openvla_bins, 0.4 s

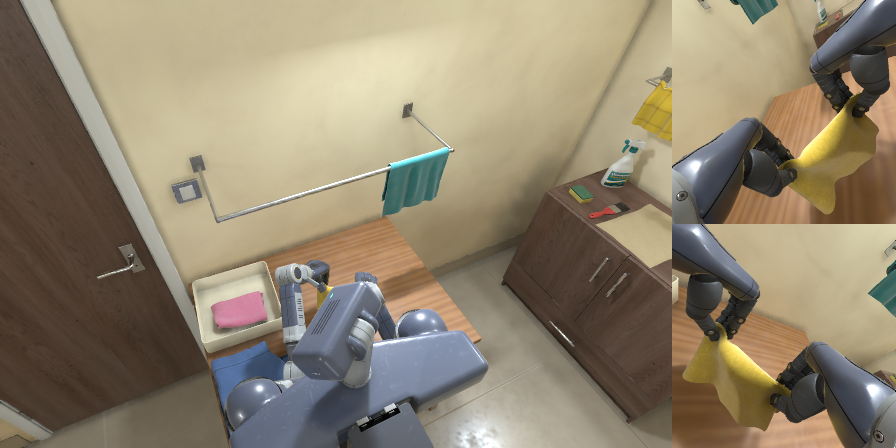R 79 244 1433, -8 56 82, 4 -82 57, 5, tips 16 26 124, 21 47 124, 3 46 125, -12 46 122, -28 86 110. L -43 216 1463, 16 62 77, -54 70 -46, 3, tips 16 -29 124, 21 -47 125, 3 -47 126, -13 -47 121, -28 -88 110. Base. Camera 2159, 0 -70 -72

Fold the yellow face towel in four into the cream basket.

79 119 111 139 112 107 0 128 128 128 128 128 128 128 128 128 128 128 128 128 128 128 82 127 104 139 114 110 1 128 128 128 128 128 128 128 128 128 128 128 128 128 128 128 128 128 128
